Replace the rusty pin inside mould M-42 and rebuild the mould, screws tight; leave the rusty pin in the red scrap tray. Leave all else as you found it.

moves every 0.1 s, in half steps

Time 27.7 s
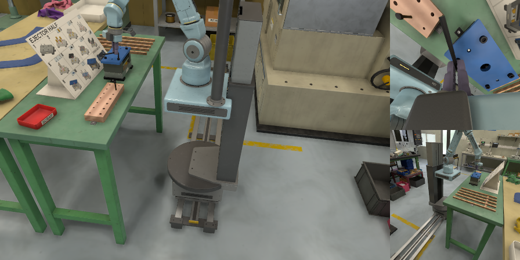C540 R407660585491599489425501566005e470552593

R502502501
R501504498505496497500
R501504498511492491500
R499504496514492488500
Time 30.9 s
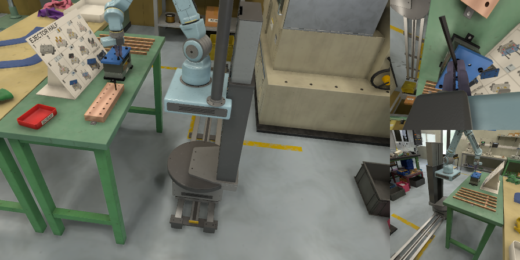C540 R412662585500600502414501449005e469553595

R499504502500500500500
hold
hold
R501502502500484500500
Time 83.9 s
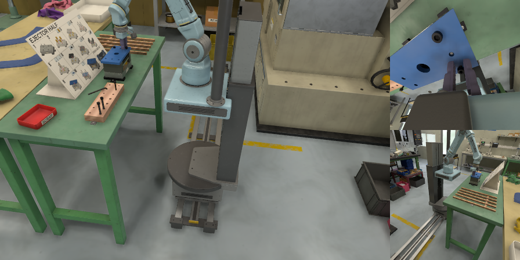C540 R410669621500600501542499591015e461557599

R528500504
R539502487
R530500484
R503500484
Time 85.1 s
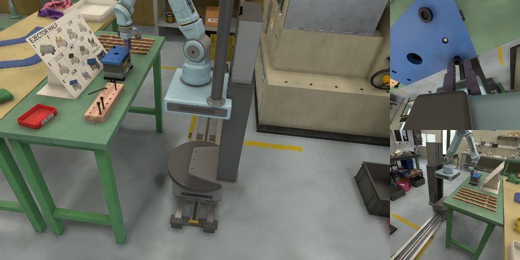C540 R416669618500600500543500590015e464555598

R486502498
R483500514
R489500516
R496500505
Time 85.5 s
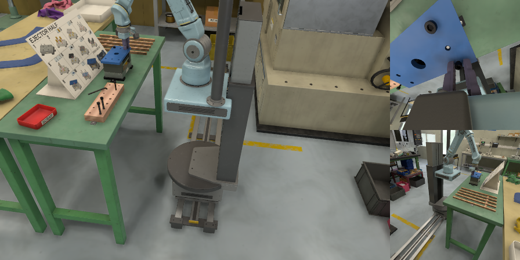C540 R413669620500600500542500591015e463556599

hold
R499500502500500500492
hold
hold
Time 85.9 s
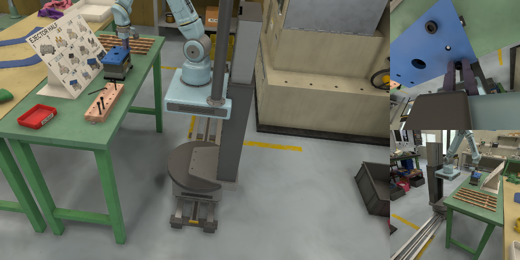C540 R413669620500600500542500591013e462556599

hold
hold
hold
R500500500500498500500
R502498501500484500500
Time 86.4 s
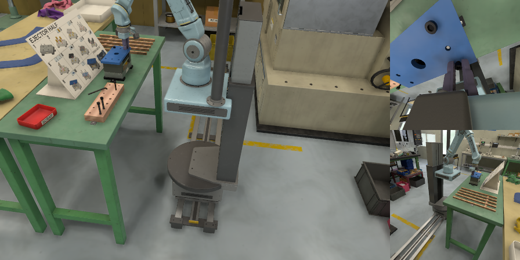C540 R413669620500600500541500591012e462556599

R502496501500468500500
R502496501500462500500
R502494501500464500500
R502494501500476500500
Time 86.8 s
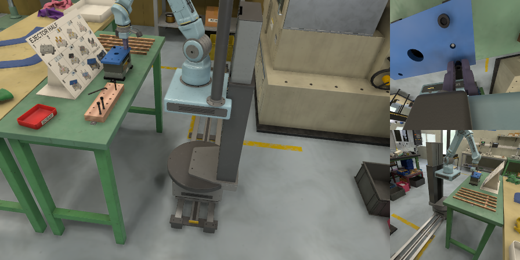C540 R413669620500600500516500599012e464556600

hold
hold
R500474500
R502446501
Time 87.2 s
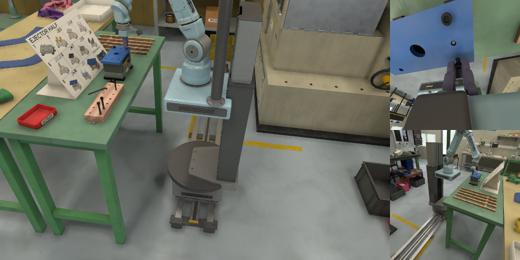C540 R413664620500600500515500599012e465555600

R502426499
R499418496
R499420477
R498434451
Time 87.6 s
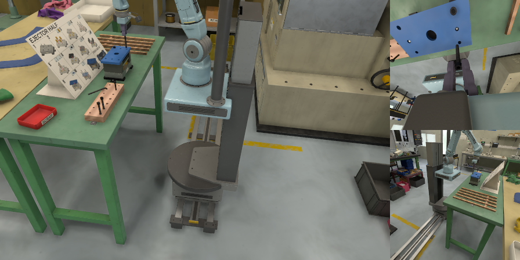C540 R413647616500600500515500599012e476550595

R496464424
R494492407
R495504398
R493504398
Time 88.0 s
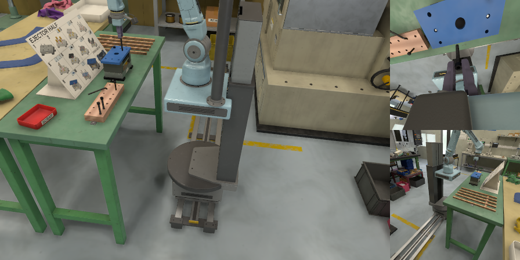C540 R412645596500600500515500599012e479548588

R494504396500500500500
R495504396
R495502396
R495502398
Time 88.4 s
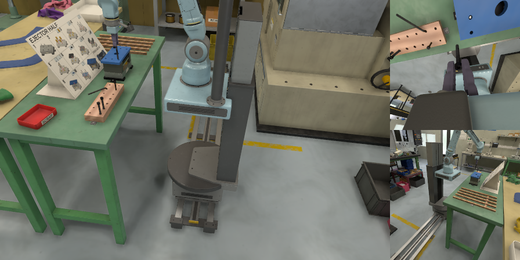C540 R411645573500600501515499599012e478548582

R492504400
R493504398
R495502398
R495502396
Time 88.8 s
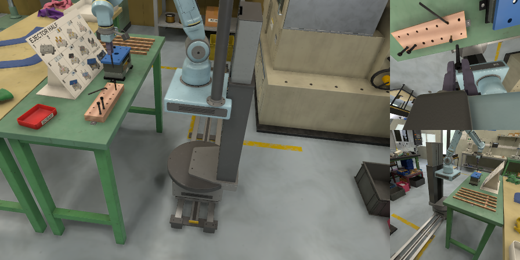C540 R410646551500600501515499599012e474550576

R493502398
R495506398e465516469
R494514400e462520466
R494530408e460524461
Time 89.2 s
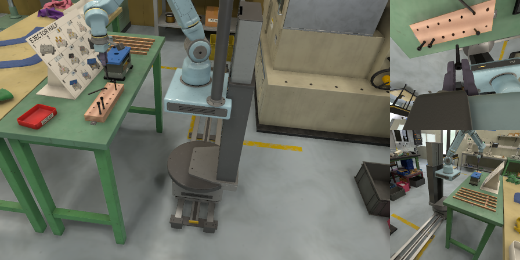C540 R408649529500600501515499599012e467553568

R497558434e455528462
R497580460e451532467
R499578483e459528477
R499560496
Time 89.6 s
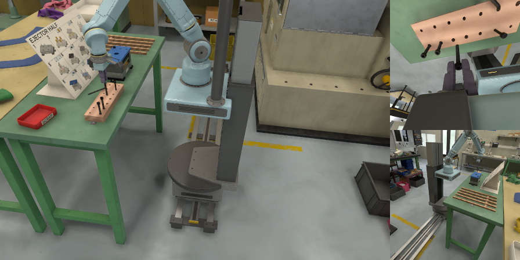C540 R408664521501600501515499599012e457560561

R499530502
hold
hold
hold
R500500500
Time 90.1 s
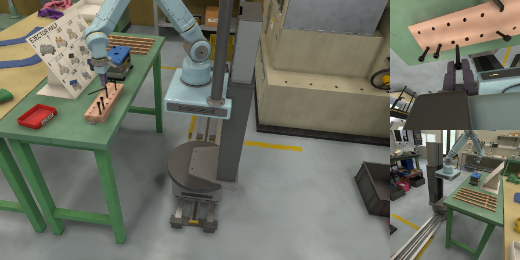C540 R408667521500600500515499599012e455561560

R501504498
R500508494
R498510493
R498508493
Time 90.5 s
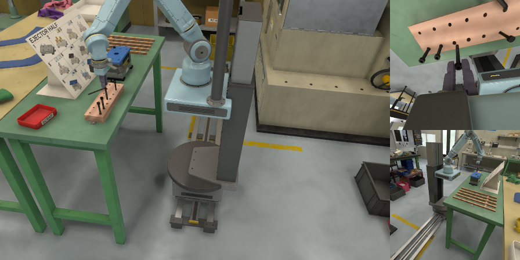C540 R408668520500600500515499599012e454562559

R500508494
R500510494
R498510493
R499510496
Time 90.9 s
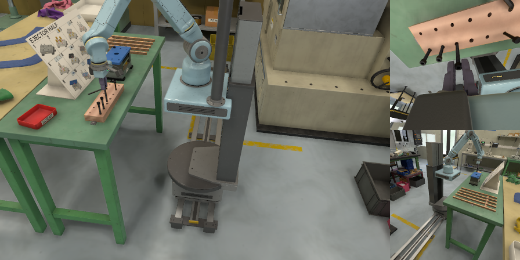C540 R407670518500600500515499599012e452563558

R501510498
R500510500
R500512500
R500512500
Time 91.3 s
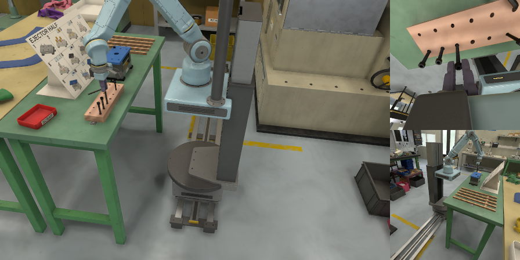C540 R408673518500600501515499599012e451564557

R500510500
R500510500
R500510500
R500512500
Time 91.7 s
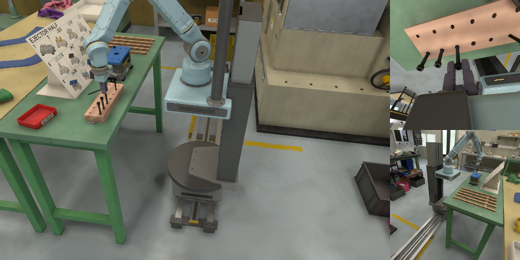C540 R408675518500600500515499599012e450565556

R500512500
R500512500
R500510500
R500510500
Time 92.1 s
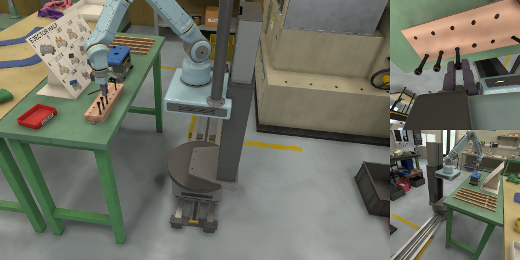C540 R408678518500600500515499599012e449566556

R500510500
hold
R500500500
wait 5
R501500498500500500510
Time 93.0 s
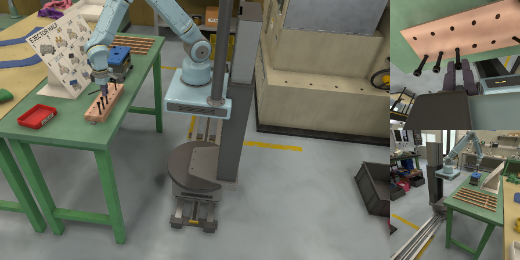C540 R408678518500600501515499599012e448567555

R499500498500500500503
R499500498
hold
hold
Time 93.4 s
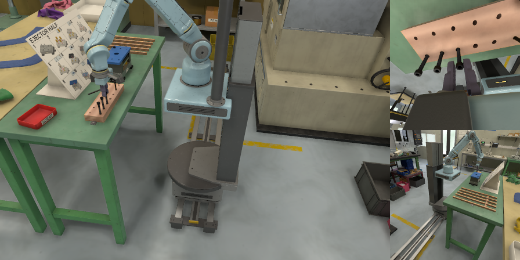C540 R408678518500600501515499599015e448567555

hold
hold
hold
R500468500
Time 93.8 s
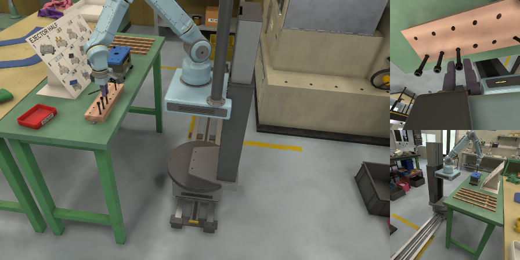C540 R408678518500600501515499599015e448567555

R500436506
R497426530500502500500
R493440558500504500500
R492466583500506500500
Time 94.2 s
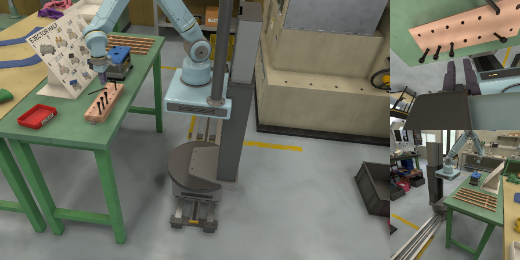C540 R407665524500600500516500599015e456560562

R492488598500508500500
R488498605500510500500
R487498607500510500500
R488498603500508500500
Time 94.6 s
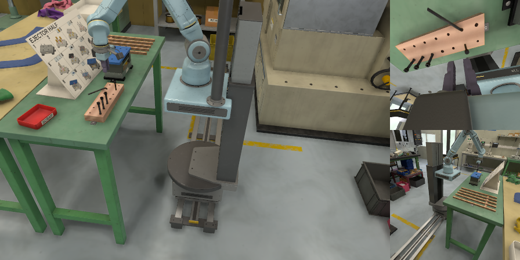C540 R404663546500600500523500597015e459556572

R489500605501508498500
R488498605502508501500
R488498605502508501500
R490500603500508500500
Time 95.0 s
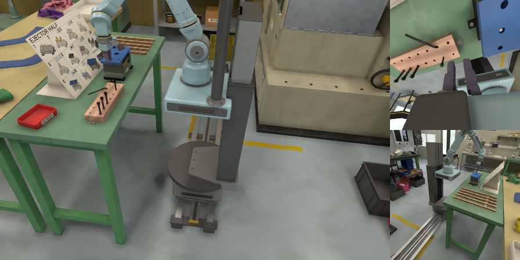C540 R402662570500600501529499596015e461555582

R488500603500508500500
R488498605500510500500
R488498605500510500500
R489498605502508501500
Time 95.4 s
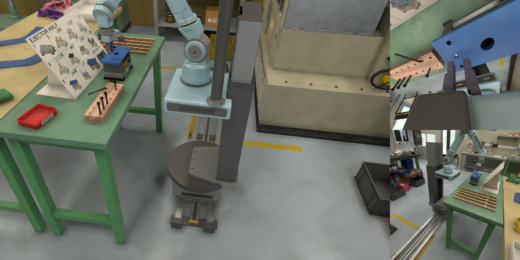C540 R399662593500600500535500594015e460556591

R490498603502508501500
R488498605500508500500
R489502599500508500500e491516550
R492512577500508500500
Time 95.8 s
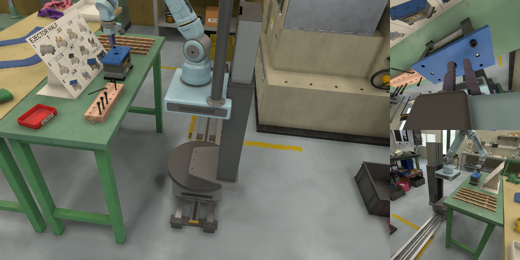C540 R397662615500600500541500591015e459559601

R495522551
R495518524
hold
hold
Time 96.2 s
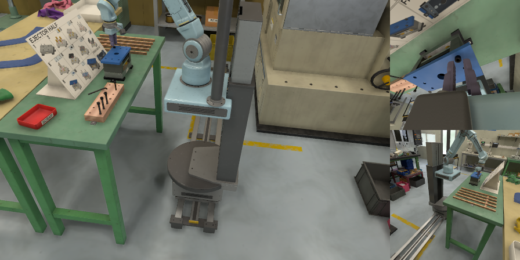C540 R396665622500600500542500591015e456561605

hold
R506510495
R511520491
R510518486
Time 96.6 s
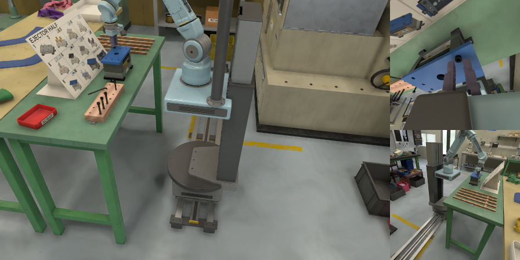C540 R397667621500600500542500591015e456561605

R502512486
R482506499
R465504513
R471502519
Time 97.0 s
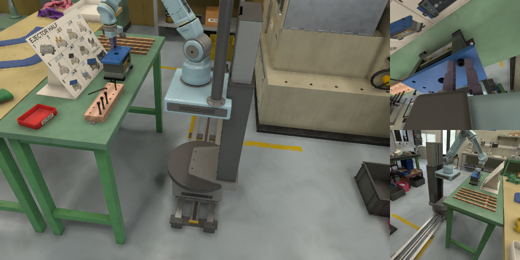C540 R395669622501600501543499590017e454563605

R495502517
R524500505
R539500489
R530500482
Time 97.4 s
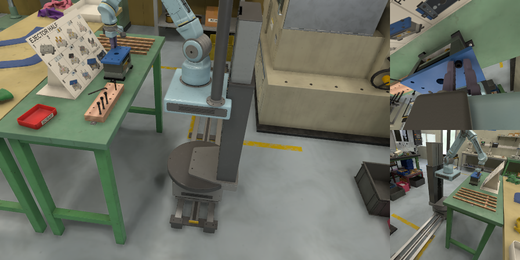C540 R397669621500600500542500591015e456562605

R503500482
R475500494
R461498513
R467500521
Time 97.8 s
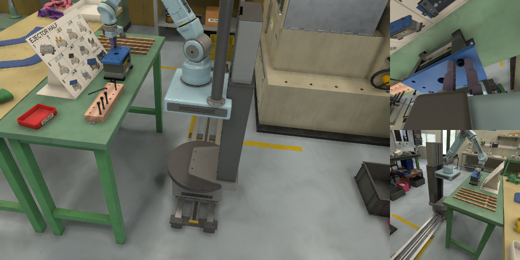C540 R395669622500600501543499590017e454563605

R495500517
R526500504
R539500487
R533500481
